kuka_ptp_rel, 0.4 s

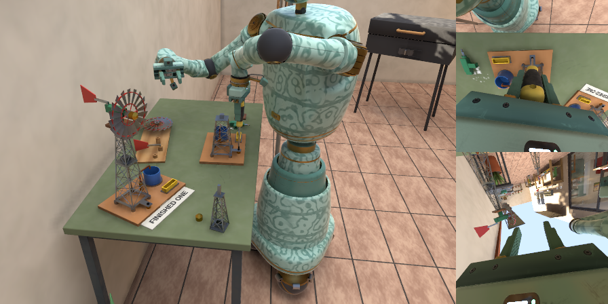R joints 42 38 -24 101 -83 63 107, 538 -114 307, 25 97 -7, -97 25 0, 46. L joints 115 10 -111 121 118 -79 82, 326 6 175, 0 0 -100, 75 67 0, 33. Torso joints 297. Base. Camera 939 1035 729, -41 -75 -51, -88 48 0

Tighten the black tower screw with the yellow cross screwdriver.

R: PTP_REL {A1 0.00, A2 0.04, A3 0.04, A4 0.09, A5 0.00, A6 -0.01, A7 0.07}
L: PTP_REL {A1 -6.97, A2 2.70, A3 6.00, A4 0.68, A5 -0.80, A6 -9.55, A7 -42.29}
L: GRIP(22.8)
